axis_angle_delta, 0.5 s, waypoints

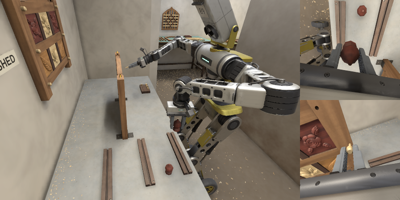R 506 -385 285, 93 -8 -36, -10 -99 -4, 14. L 356 270 222, 0 0 -100, 99 -17 0, 37. Base. Camera 602 776 695, -19 -83 -53, -98 20 3

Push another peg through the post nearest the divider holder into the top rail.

right position: 2.5 3.6 7.2; rotation: -0.16 -0.95 0.26 22.0; gripper: 0.0
left position: 0.0 0.0 0.0; gripper: 2.7
base: 0.0 0.0 0.0
